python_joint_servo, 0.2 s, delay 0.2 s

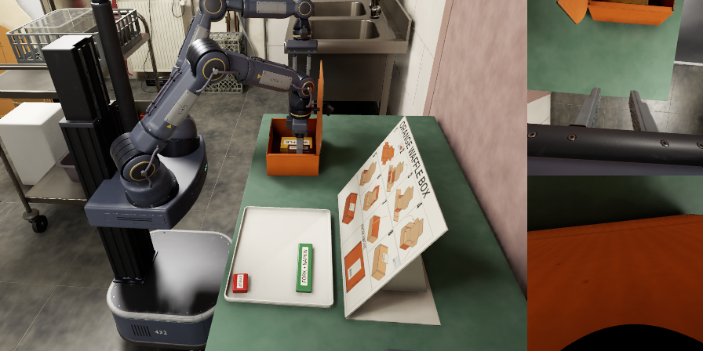R joints -36 53 -10 72 -11 66 35, 513 45 42, 0 0 -100, 1 -100 0, 44. L joints 14 25 2 66 -6 88 -102, 507 341 183, 0 -26 -96, -100 0 0, 36. Torso joints 379. Base. Camera 546 -1113 744, -11 81 -57, 99 11 -4
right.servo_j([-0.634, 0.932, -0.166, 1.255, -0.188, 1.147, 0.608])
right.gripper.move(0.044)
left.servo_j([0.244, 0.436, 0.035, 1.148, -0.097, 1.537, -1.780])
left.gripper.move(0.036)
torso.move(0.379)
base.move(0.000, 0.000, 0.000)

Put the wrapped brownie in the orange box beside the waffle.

right.servo_j([-0.621, 0.966, -0.168, 1.281, -0.191, 1.082, 0.610])
right.gripper.move(0.034)
